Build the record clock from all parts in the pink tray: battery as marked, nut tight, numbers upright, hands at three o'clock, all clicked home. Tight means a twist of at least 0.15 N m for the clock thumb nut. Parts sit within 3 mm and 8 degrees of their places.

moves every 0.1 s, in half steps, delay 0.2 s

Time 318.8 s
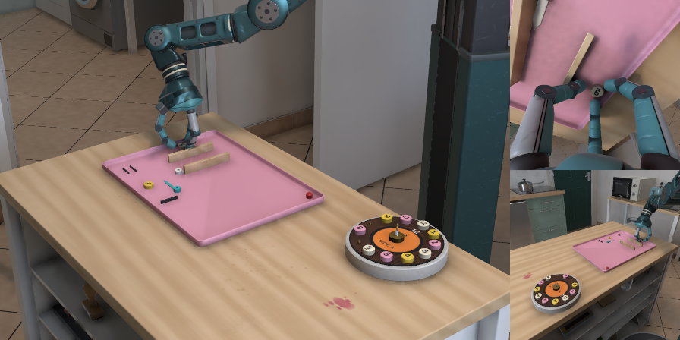C526 R453707708500600500440500580031t500477652i521512652m479512652e504626715

Rt500504500i496498500
R502514501m503498501
Rt500504501i497498501m503498501
Ri501501501m499501501
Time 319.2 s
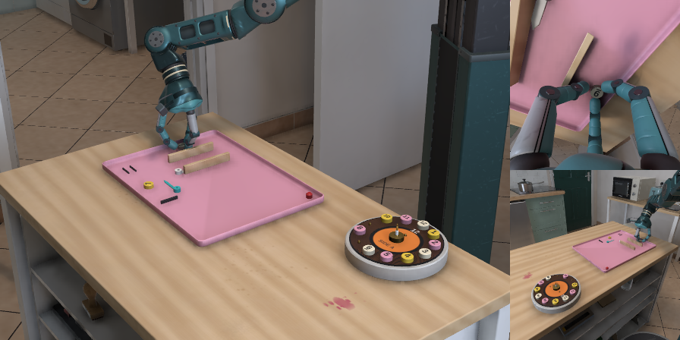C526 R453707708499600500440500580022t500482652i517510652m483510652e503625715

Rt500504500i501501500
Rt500501499i498499499m502499499
R502516501t500502499i494497498m505497498
hold
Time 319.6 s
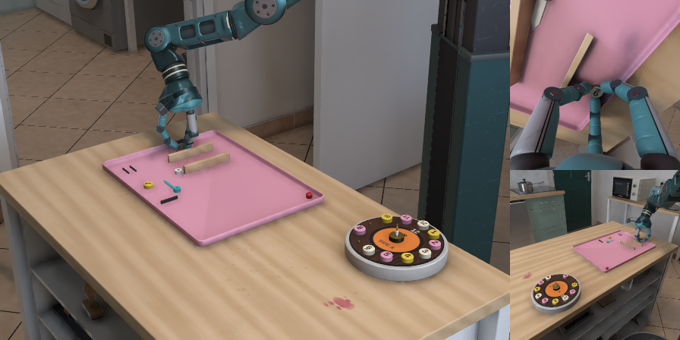C526 R453707708499600500440500580020t500485653i517510653m483510652e503625715

hold
R502504501
R502494501
R502484501500502507500
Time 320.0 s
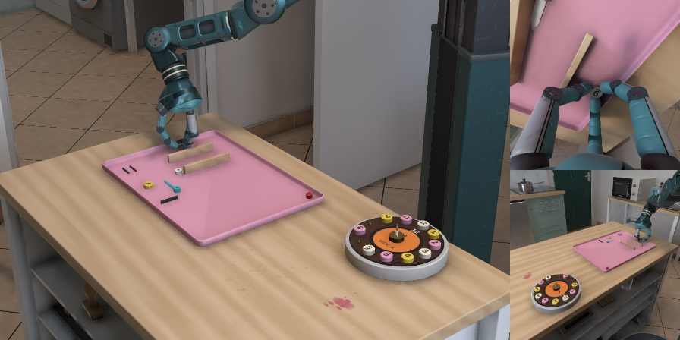C526 R453707708499600500440500580018t500485652i516509652m484509652e503625715

R502474501501500518500t500503499
R508468499499504524500
R514456491498514526500
R520448483494526525500t500502499i495498498
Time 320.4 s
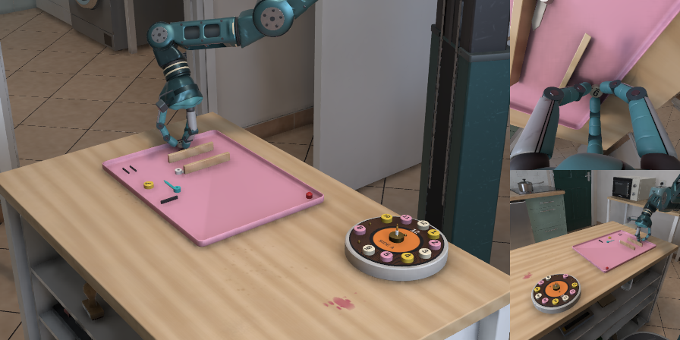C526 R453704708492600500440495580018t500485652i516509652m484509652e514637714

R531450468493534517500
R557470440492544491500
R580490412493552470500
R593502397494548464500
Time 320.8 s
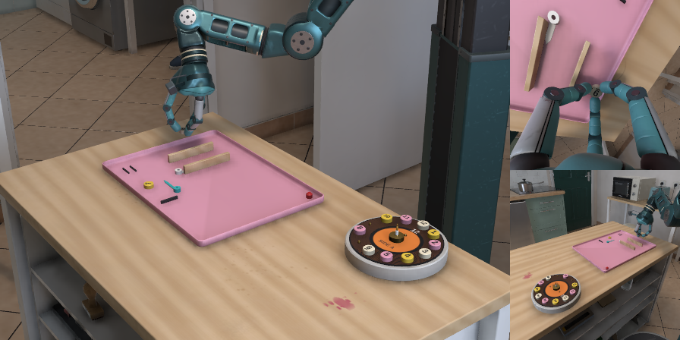C526 R456695705478597499454490588018t500485652i516509652m484509652e526646713

R595506394497540473500
R597504395499530484500
R599502396499522494500
R600500397498514499500
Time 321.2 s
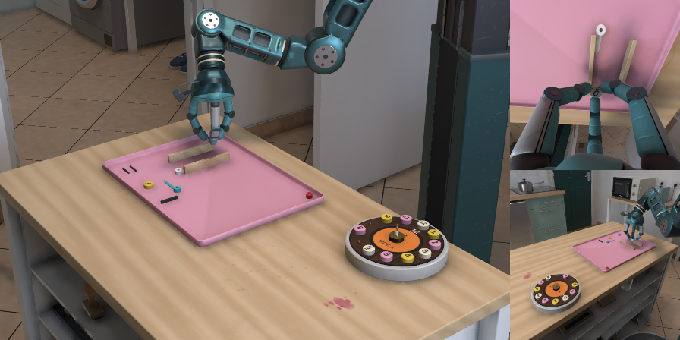C526 R474694685497600500484499599018t500485652i516509652m484509652e537652706

R600500397
R599500396498498499500
R596500397498490499500
R596500397498482499500
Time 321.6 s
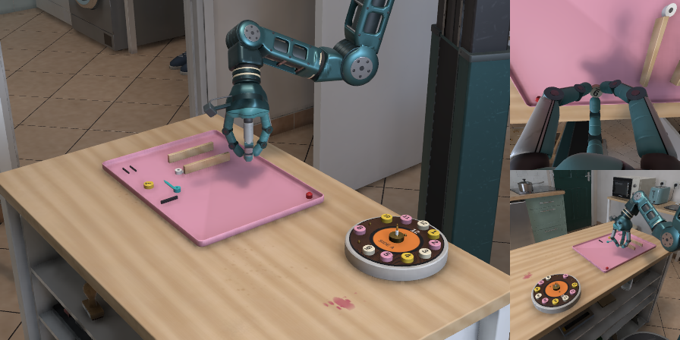C526 R497694661500600501495499600018t500485652i516509652m484509652e556657701

R597500395498478499500
R599502396498474499500
R599502396498472499500i495499498m505498498
R597500395498468499500i495499498m505498498
